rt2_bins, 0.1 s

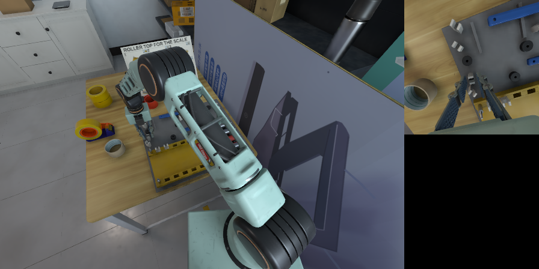R 515 381 51, 0 1 -100, 27 -96 -1, 29. Camera -6 131 734, 59 -3 -80, -6 -100 0

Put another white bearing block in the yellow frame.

0 129 128 127 128 128 128 242
